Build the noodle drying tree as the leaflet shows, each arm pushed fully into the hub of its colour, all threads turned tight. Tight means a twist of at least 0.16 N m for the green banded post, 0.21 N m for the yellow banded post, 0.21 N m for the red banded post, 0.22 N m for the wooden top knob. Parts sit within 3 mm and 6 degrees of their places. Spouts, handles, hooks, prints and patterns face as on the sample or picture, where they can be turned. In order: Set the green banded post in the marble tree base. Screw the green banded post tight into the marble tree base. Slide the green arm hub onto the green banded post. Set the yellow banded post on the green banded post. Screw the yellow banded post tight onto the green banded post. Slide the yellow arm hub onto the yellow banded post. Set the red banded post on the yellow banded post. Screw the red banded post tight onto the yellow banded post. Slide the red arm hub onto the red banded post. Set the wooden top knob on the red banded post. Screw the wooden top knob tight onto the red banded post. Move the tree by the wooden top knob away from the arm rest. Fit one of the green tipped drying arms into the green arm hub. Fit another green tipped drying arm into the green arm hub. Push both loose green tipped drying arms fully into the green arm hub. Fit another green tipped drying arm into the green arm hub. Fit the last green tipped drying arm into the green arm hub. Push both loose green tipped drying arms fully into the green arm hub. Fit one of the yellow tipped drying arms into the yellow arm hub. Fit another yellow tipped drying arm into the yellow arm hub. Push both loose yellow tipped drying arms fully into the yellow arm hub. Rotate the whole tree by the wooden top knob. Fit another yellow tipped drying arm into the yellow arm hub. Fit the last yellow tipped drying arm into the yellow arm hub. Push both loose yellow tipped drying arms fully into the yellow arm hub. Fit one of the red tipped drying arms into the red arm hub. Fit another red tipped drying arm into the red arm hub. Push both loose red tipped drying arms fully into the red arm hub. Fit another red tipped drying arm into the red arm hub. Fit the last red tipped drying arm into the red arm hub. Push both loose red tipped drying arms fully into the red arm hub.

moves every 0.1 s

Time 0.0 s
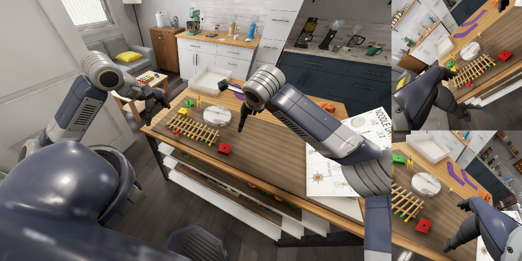C547 R550588346500600500548500588096t515488623i521606624m504606625r487607622l472604602e595562276 L464582349500600500452500413096t515512623i521394624m504394625r487393622l472396602e396578297 E529548

R500499498 L500499498
hold
Li501500500r500511501l500502501
Li502500500m501500500r500542494l502524507
Li502500500m502500500r502564467l506554496
Lr503552448l507562468
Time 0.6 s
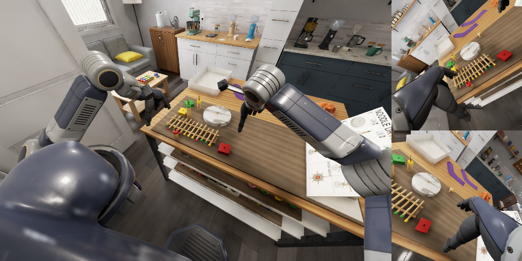C547 R549588346500600500548500588096t515488623i521606624m504606625r487607622l472604602e595562276 L464582349500600500452500412096t515512623i523394624m505394625r488449604l476436606e396578297 E529548

Lr502524453l504538454
Li501500500l502512463
Ll500499483
Lr500500498
Lr500500499
Ri501500500r500489501l500498501
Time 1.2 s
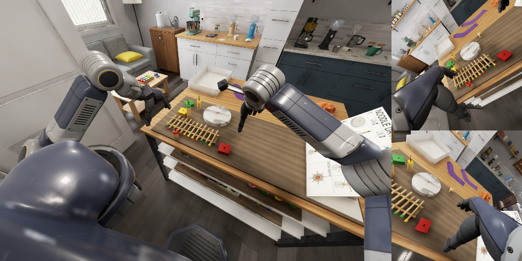C547 R549588346500600500548500588096t515488623i521606624m504606625r487607622l472604602e595562276 L464582349500600500452500412096t515512623i524395624m506394625r490460567l478461560e396578297 E529548

Ri502500500m501500500r500458494l502476507 Ll501500499
Rm502500500r502436467l506446496
Rm502500500r503448447l507438468
Ri501500500r502476456l504462454
Rl502488462
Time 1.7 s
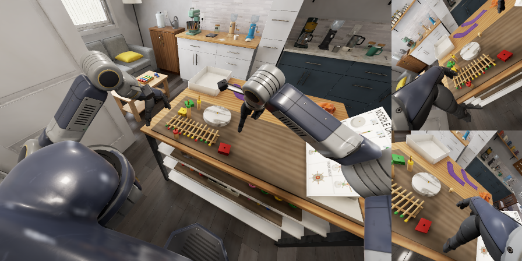C547 R549588346500600500548500588096t515488623i523606624m506606625r490540581l478541587e595562276 L464582349500600500452500412096t515512623i524395624m506394625r490460567l479461560e396578297 E529548

Rl500500484
Rt500501500i500498501m500499500r500501495l501500494
R503503493500499500500t500503501i500497501m500498500
R505508484500498500500t500507502i500494502m500496501r500500496l501500498
R509515473500497500500i500498500m500499500r500500499
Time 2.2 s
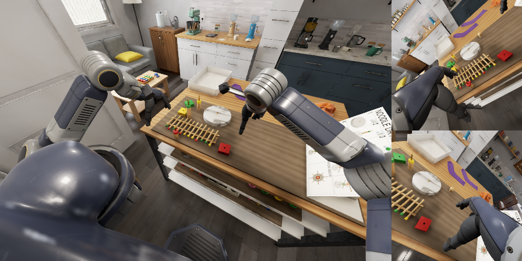C547 R550590343500600500547500588096t515491624i524602625m506604625r490540566l479539559e598563274 L464582349500600500452500412096t515512623i524395624m506394625r490460567l479461560e396578297 E529548

R512520464500496500500t500511502i500496501m500496500r500500498l500501499
R514524457500495500500t500502500i500499500r500501500l500501501e528521470
R514527453500494500500t500500499i500501499m500496500r500500501e529523464
R514528451500494500500t500499499i500503498m500495500r500500501l500500501e526524460
R514528451500494500500t500502499i500503498e523524456
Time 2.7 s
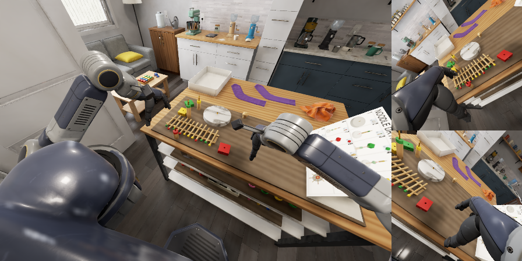C547 R557604320500600500538499592086t515497625i523595627m506599626r490540567l479539560e612576257 L464582349500600500452500413096t515512623i524395624m506394625r490460567l479461560e396578297 E529548

R514527452500494500500t500504500i501498498m500495500e521523451
R515528452499494500500t500502500i501500499m500499500e519522445
R515527454499494500500t500511501i500502499m500494500r500500498l500500499e515519441
R513525457499494500500t500504500i500503499m500496500r500500499l501500500e510515439 L501499499
R510520464500495500500t500503500i500499499m500495500e505509445
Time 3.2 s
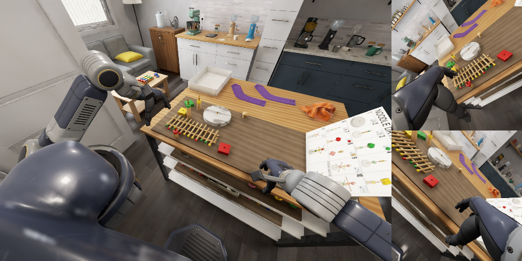C547 R565619295500600500527500596074t515506625i524596626m506592625r490540565l478539559e621587226 L464582349500600500452500412096t515512623i524395624m506394625r490460567l479461560e396578298 E529548

R508514473500497500500t500501500i500499500m500498500
R505508484t500512500i500497501m500494500r500500499l500500499
R502503494499499500500t500499500i500497500m500499500r500500501l500500501
Ri500499499l500500501
Ri500500499r500500501l500500501
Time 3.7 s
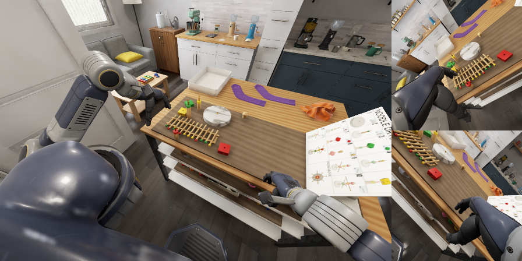C547 R567623288500600500524500597068t515507625i524592626m506588626r490540566l479539560e621588213 L464582349500600500452500412096t515512623i524395624m506394625r490460567l479461560e396578298 E529548

Ri500498500
Rt500506500m500497500r500500499l500500499
Rt501516499i500493500m500492499r500500497l500500497
R500499498t500501500i500500499m500499500r500500499l501500500
Rt500494500i500500499m500503500r500500501l500500501
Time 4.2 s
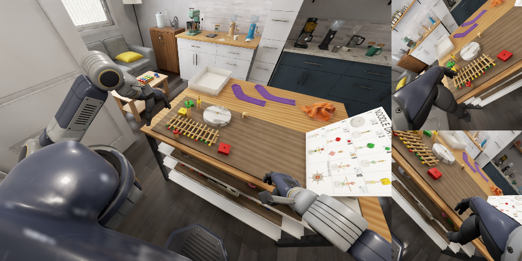C547 R567623288500600500524500597057t516514625i524588626m506584625r490540565l478539558e621588213 L464582349500600500452500412096t515512623i524395624m506394625r490460567l479461560e396578298 E529548

Ri500502500
hold
hold
E497499
E478492
E448481
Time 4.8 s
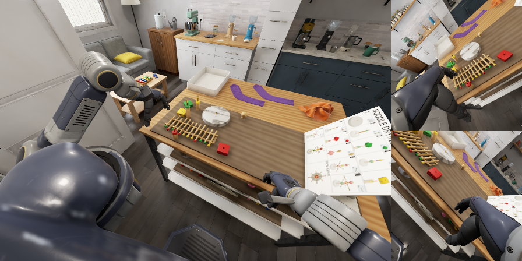C547 R567623288500600500523500597070t515505625i524590626m506589625r490540566l478539560e621588214 L463582349500600500452500412096t515512623i524395624m506394625r490460567l479461560e395578297 E528547

E419471
E404466
E411468
E439478
hold
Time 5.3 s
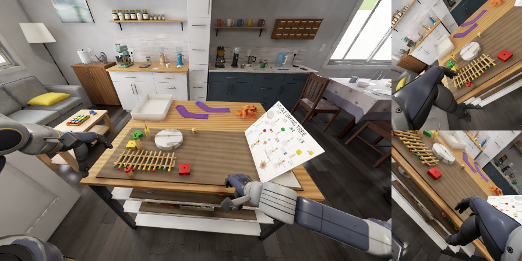C537 R535626309500600500478500598070t515505625i524590626m506589625r490540566l478539560e616591267 L415586318500600500496500400096t515512623i524395624m506394625r490460567l479461560e376582242 E502538

hold
hold
hold
hold
hold
L499500507t500498501i500502501m500502500
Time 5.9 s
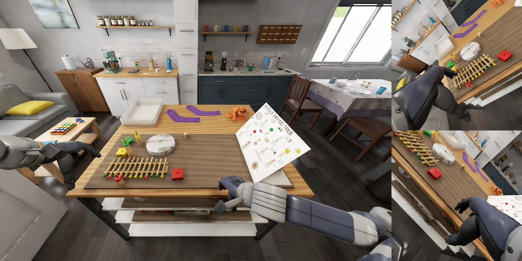C536 R531626310500600500474500597070t515505625i524590626m506589625r490540566l478539560e614592271 L411586314500600500500500400096t515512623i524395624m506394625r490460567l479461560e376582237 E500537

L498501517t500495502i500506502m500503501r500499499
L496502527t500497501i500504501m500503500
L494503535t500494501i500505500m500505500
L493504541t500495500e501493529
L493504545i500504500m500504500e502491531
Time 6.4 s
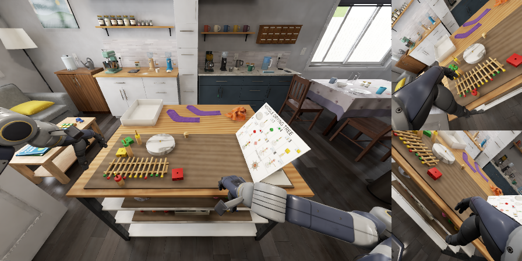C537 R531626310500600500474500597070t515505625i524590626m506589625r490540566l478539560e614592271 L408588333501600499500499400088t515504625i524402625m506400625r490460566l479461559e376580248 E500537

L493503546t500496500i500505500m500505500e504492532
L492503547t500495500i500505500e506492533
L492504547t500495500i500504500m500505500e507491532
L492505546t500495500i500504500m500508500
L493507545t500495500i500505500m500505500
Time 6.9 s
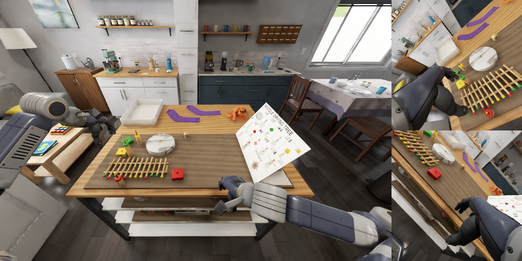C537 R531626310500600500474500597070t515505625i524590626m506589625r490540566l478539560e614592271 L403591359501600499500499400074t515498624i524409625m506409625r490460566l479461559e379575266 E500537

L493510543t500495500m501507500
L494514540t500495500i500505500
L494518537t500496500i500505500m500505500
L494523534t500496500i500505500m500505500e514501522
L495527530t500496500i500505500m500505500
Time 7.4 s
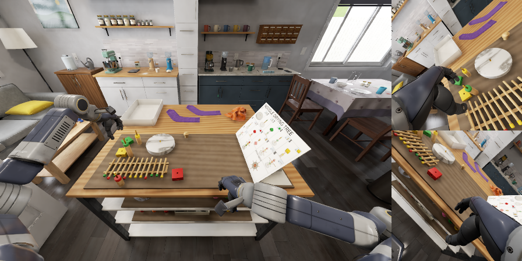C537 R531626310500600500474500597070t515505625i524590626m506589625r490540566l478539560e614592271 L399601381500600499500499400060t515491624i524417625m506416625r490460566l479461559e387575281 E500537

L496528525t500496500i500505500m500505500
L497528520t500496500i500505500m500505500
L497523514501500501500t500496500i500505500m500505500
L498516509t499496500
L500508503t499496500
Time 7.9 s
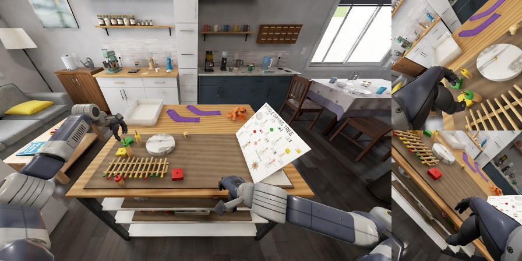C537 R531626310500600500474500597070t515505625i524590626m506589625r490540566l478539560e614592271 L398613390500600500500500400048t515486624i524423625m506423626r490460566l479461559e393578287 E500537

L501502500t500494499i500503499m500503499
Lt500498500i500501500m500501500
Li500499500
Lm500499500
Li500499500
L501498498
hold
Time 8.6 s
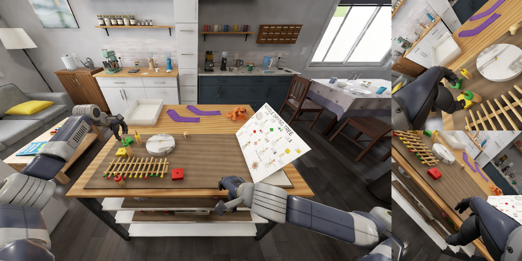C537 R531626310500600500474500597070t515505625i524590626m506589625r490540566l478539560e614592271 L398614390500600500500500400044t515483624i524424625m506424625r490460566l479461559e393579288 E500537

hold
hold
L500511498
L499524498500500499500
L499530498e502512497
L500529498t500496500i500504500m500504500
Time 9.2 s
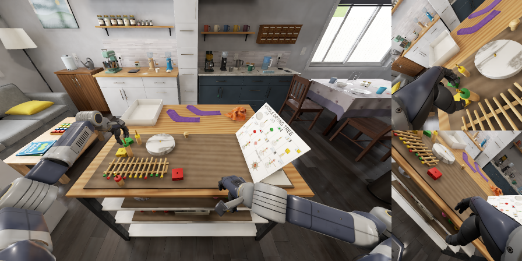C537 R531626310500600500474500597070t515505625i524590626m506589625r490540566l478539560e614592271 L398622390501600500500500400044t515483624i524424625m506424625r490460566l479461559e394583286 E500537

L500528498t500495500i500505500
L501524499t500495500m500504500
L501513499t500495500i500505500m500504500
Lt500496500i500505500m500504500
Lt500496500i500505500m500504500
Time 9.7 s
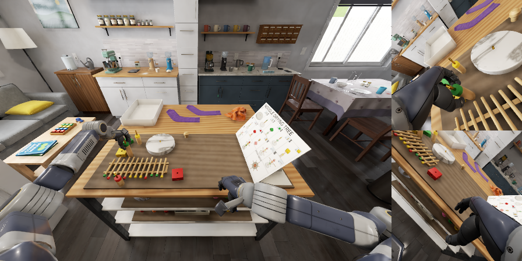C537 R531626310500600500474500597070t515505625i524590626m506589625r490540566l478539560e614592271 L398633389501600500500500400031t515476624i524431625m506430625r490460566l479461559e395587286 E500537

L501499499t500496500i500505500m500504500
Lt500495500i500505500m500504500
Lt500500499i500499500m500504500
Lt500501500i500499500m500505501
Lt501495499i499503499m500501500
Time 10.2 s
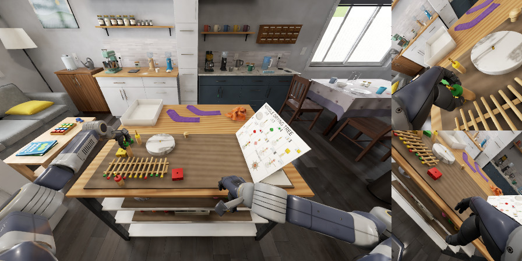C537 R531626310500600500474500597070t515505625i524590626m506589625r490540566l478539560e614592271 L398633390501600500500500400026t515475625i524433626m506435625r490460566l479461559e395587286 E500537

L500497498t501489498i499506499m500502499r500500498l500500498
L500487498m500500498r500500497
L500476498m500503498l501500497
L501467496500501500500t501490498i499507498m500504498r500500497
L501464490500502500500t501489497i499508498m500505498r500500497l501499498
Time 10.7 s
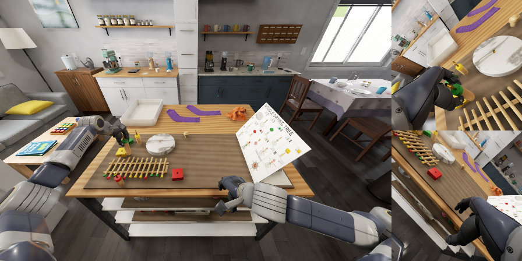C537 R531626310500600500474500597070t515505625i524590626m506589625r490540566l478539560e614592271 L398624389501600500499500400024t515473624i524434626m506435625r490460563l479461557e394584286 E500537

L501469476500504500500t501487497l500500498e485492485
L500478463500506500500t501486496i499509498m499505498r500500497l500500498e480499473
L500487462500505500500t501485496m499506498l500500498e483504472
L500495469500504500500r500499497l500499498
L501499482l500499498
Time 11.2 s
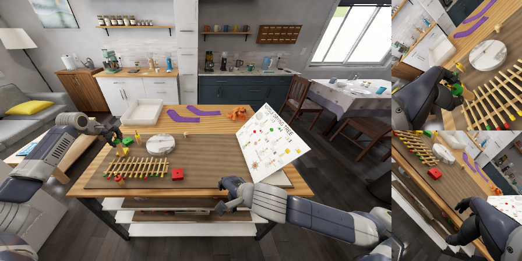C536 R531626310500600500474500597070t515505625i524590626m506589625r490540566l478539560e614592271 L398614374500600501491501400022t514472624i524434626m506435625r490460559l479460553e385584273 E500537

Lt502486496r500499498l500499498
hold
hold
Lr500499499l500499499
R500496498 L500495498
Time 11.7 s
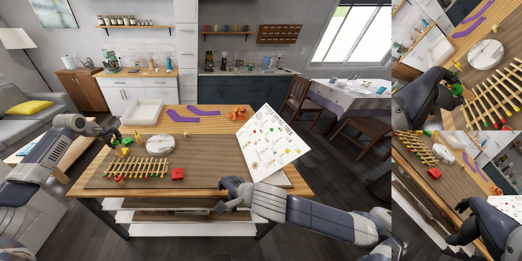C537 R531626310500600500474500597070t515505625i524590626m506589625r490540566l478539560e614592271 L398614372500600500490500400022t514472624i524434626m506435625r490459557l478459551e385585272 E500537

R501491498e500492500 L500490498e501491502
R501486498e500485498 L501485499i498510497r499499499e501484502
R501482499e500480499 L501481499e501480502
R501477499e500479501 L501477498e501478502
R500472499e499477503 L501472499e500475503
